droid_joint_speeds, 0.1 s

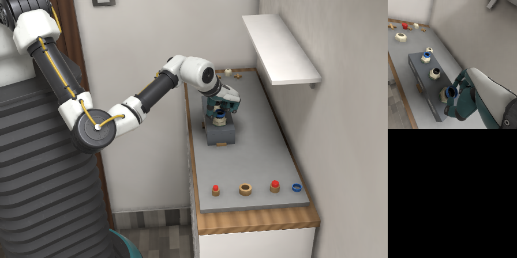R joints 1 40 111 39 -68 16, 457 -369 95, 1 13 -99, 100 0 1, 15, tips 17 25 106, 17 67 108, 6 45 64, -10 42 58, -21 41 52. Torso joints 440. Base. Camera -264 -1285 796, 47 70 -54, 81 -58 -3

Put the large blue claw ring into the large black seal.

[0.04, -0.22, 0.05, -0.41, -0.17, -0.12, 1.00, 0.000, 0.000, 0.000, 0.000, 0.000, 0.000, 0.000, 0.000, 0.000, 0.000, 0.000, 0.000, 0.000, 0.000, 0.000, 0.000, 0.000, 0.000, 0.00]
